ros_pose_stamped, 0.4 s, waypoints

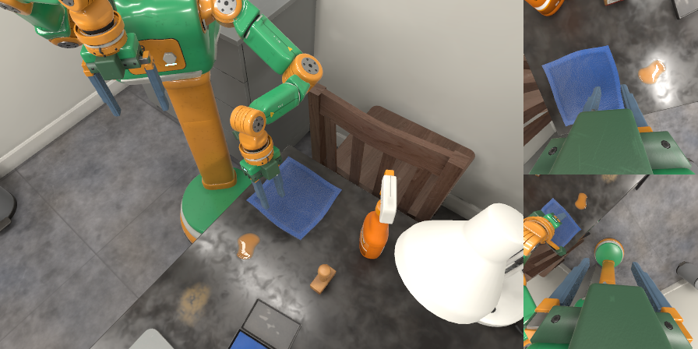R 330 9 1109, 0 0 -100, 0 -100 0, 80. L 396 235 836, 20 13 -97, 57 -82 1, 37. Camera 825 238 1576, -56 -3 -83, 8 99 -8
right_pose: {position: {x: 0.3296, y: 0.0094, z: 1.1094}, orientation: {x: 1.000, y: 0.000, z: 0.000, w: 0.001}}
right_gripper: {position: 0.0800}
left_pose: {position: {x: 0.3962, y: 0.2348, z: 0.8361}, orientation: {x: -0.947, y: -0.297, z: -0.119, w: 0.033}}
left_gripper: {position: 0.0369}

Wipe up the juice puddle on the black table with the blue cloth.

right_pose: {position: {x: 0.3294, y: 0.0095, z: 1.1093}, orientation: {x: 1.000, y: 0.000, z: 0.000, w: 0.000}}
left_pose: {position: {x: 0.4052, y: 0.2341, z: 0.8066}, orientation: {x: -0.946, y: -0.298, z: -0.121, w: 0.036}}
